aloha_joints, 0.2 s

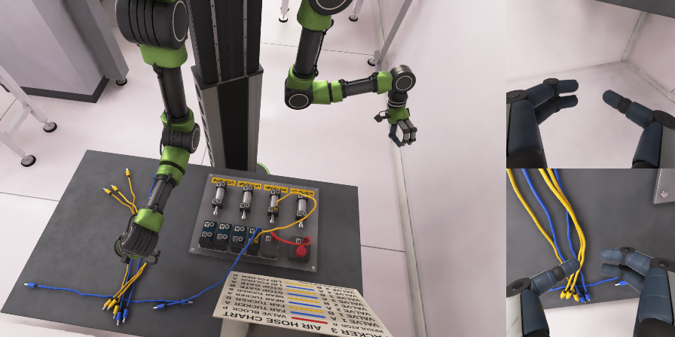R joints 35 0 93 -37 -91 -93, 362 -491 80, 3 4 -100, 54 84 5, 26, tips 0 -22 130, 12 21 130, -12 21 130. L joints 63 -9 120 20 -99 -74, 384 479 244, 87 -17 -47, -44 21 -88, 31, tips 0 24 129, 12 -24 130, -12 -24 130. Torso joints 779. Base. Camera 711 -266 1073, -46 22 -86, 39 92 2
[1.107, -0.153, 2.088, 0.352, -1.732, -1.284, 0.24, 0.000, 0.024, 0.129, 0.012, -0.024, 0.130, -0.012, -0.024, 0.130, 0.613, 0.001, 1.622, -0.649, -1.586, -1.629, 0.20, 0.000, -0.022, 0.130, 0.012, 0.021, 0.130, -0.012, 0.021, 0.130, 0.779, 0.000, 0.000, 0.000]

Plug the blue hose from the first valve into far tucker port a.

[1.108, -0.154, 2.088, 0.353, -1.733, -1.285, 0.25, 0.000, 0.024, 0.130, 0.012, -0.024, 0.130, -0.012, -0.024, 0.130, 0.594, -0.003, 1.564, -0.698, -1.526, -1.603, 0.20, 0.000, -0.022, 0.130, 0.012, 0.021, 0.130, -0.012, 0.021, 0.130, 0.779, 0.000, 0.000, 0.000]
